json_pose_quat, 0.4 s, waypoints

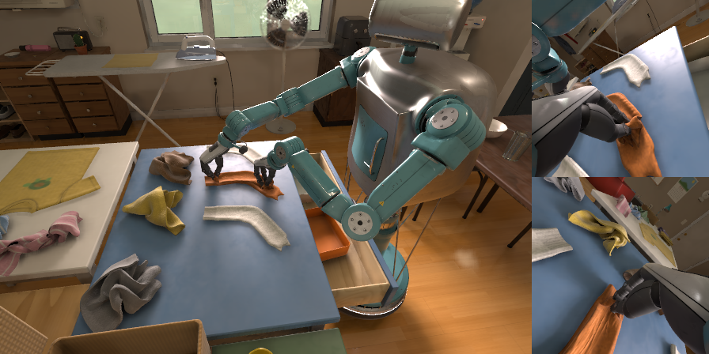R 665 -77 141, 0 0 -100, 100 6 0, 0, tips 14 40 125, 22 48 125, 5 50 125. L 485 -18 141, 1 -1 -100, -62 79 -2, 0, tips 15 -39 125, 22 -51 126, 4 -48 126. Base. Camera 604 742 785, -12 -77 -63, -99 15 1
{"right": {"position": [0.665, -0.077, 0.141], "rotation": [0.003, -0.687, -0.727, 0.000], "gripper": 0.000, "thumb": [0.014, 0.040, 0.125], "index": [0.022, 0.048, 0.125], "middle": [0.005, 0.050, 0.125]}, "left": {"position": [0.485, -0.018, 0.141], "rotation": [0.004, -0.327, 0.945, -0.007], "gripper": 0.000, "thumb": [0.015, -0.039, 0.125], "index": [0.022, -0.051, 0.126], "middle": [0.004, -0.048, 0.126]}, "base": [0.000, 0.000, 0.000]}

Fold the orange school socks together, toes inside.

{"right": {"position": [0.667, -0.073, 0.137], "thumb": [0.020, 0.080, 0.102], "index": [0.018, 0.023, 0.111], "middle": [0.005, 0.036, 0.118]}, "left": {"position": [0.487, -0.014, 0.137], "rotation": [0.004, -0.327, 0.945, -0.008], "thumb": [0.020, -0.079, 0.102], "index": [0.018, -0.022, 0.110], "middle": [0.005, -0.033, 0.117]}}
